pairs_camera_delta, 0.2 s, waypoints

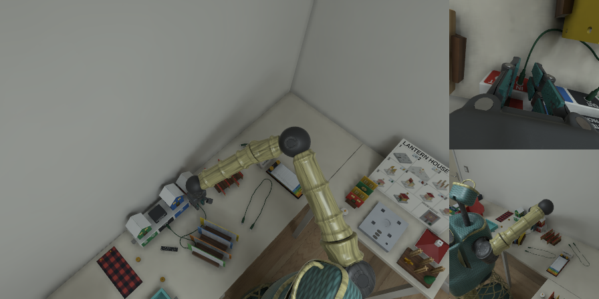R -135 269 1589, -3 48 87, -71 60 -36, 26. Camera 1568, 0 -50 -87

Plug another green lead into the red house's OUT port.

position x=+5 y=-19 z=-41 grip=+14
